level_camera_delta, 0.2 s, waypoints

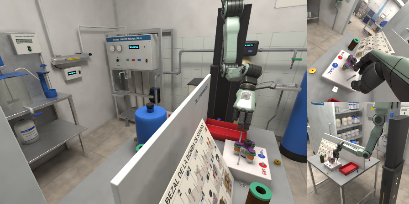R 419 402 630, 1 100 1, -58 2 -81, 32, tips 19 31 149, 31 81 150, 8 82 149, -13 48 79. Base. Camera 576, -2 38 92, 100 5 0

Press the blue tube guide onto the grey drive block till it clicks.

R504506533501519500500t500500500i500500500m500500500r500500500
